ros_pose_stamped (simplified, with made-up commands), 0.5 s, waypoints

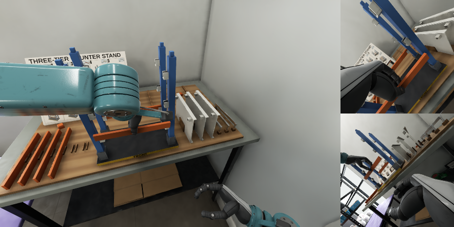R 324 -161 809, 7 100 2, 100 -7 -2, 37, tips 16 21 124, 21 73 125, 4 73 125. L 516 -1 982, 7 11 -99, -99 10 -6, 2, tips 17 -38 123, 21 -56 123, 5 -54 121. Base. Head -16 38. Camera 191 -24 1280, 76 -22 -61, -27 -96 0
right_pose: {position: {x: 0.3239, y: -0.1614, z: 0.8086}, orientation: {x: -0.516, y: -0.471, z: -0.518, w: 0.495}}
right_gripper: {position: 0.0369}
right_thumb: {thumb_x: 0.0155, thumb_y: 0.0211, thumb_z: 0.1240}
right_index: {index_x: 0.0211, index_y: 0.0729, index_z: 0.1255}
right_middle: {middle_x: 0.0040, middle_y: 0.0731, middle_z: 0.1250}
left_pose: {position: {x: 0.5162, y: -0.0013, z: 0.9820}, orientation: {x: -0.669, y: 0.740, z: 0.019, w: 0.063}}
left_gripper: {position: 0.0021}
left_thumb: {thumb_x: 0.0174, thumb_y: -0.0378, thumb_z: 0.1232}
left_index: {index_x: 0.0214, index_y: -0.0557, index_z: 0.1232}
left_middle: {middle_x: 0.0053, middle_y: -0.0541, middle_z: 0.1211}
base: {forward: 0.0000, left: 0.0000, turn_left: 0.000}
head: {pan: -0.278, tilt: 0.662}

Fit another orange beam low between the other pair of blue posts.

right_thumb: {thumb_x: 0.0159, thumb_y: 0.0218, thumb_z: 0.1238}
right_index: {index_x: 0.0214, index_y: 0.0727, index_z: 0.1255}
right_middle: {middle_x: 0.0040, middle_y: 0.0732, middle_z: 0.1249}
left_pose: {position: {x: 0.5256, y: -0.0059, z: 0.9804}, orientation: {x: -0.647, y: 0.761, z: 0.033, w: 0.030}}
left_gripper: {position: 0.0000}
left_thumb: {thumb_x: 0.0195, thumb_y: -0.0590, thumb_z: 0.1141}
left_index: {index_x: 0.0202, index_y: -0.0446, index_z: 0.1184}
left_middle: {middle_x: 0.0052, middle_y: -0.0462, middle_z: 0.1173}
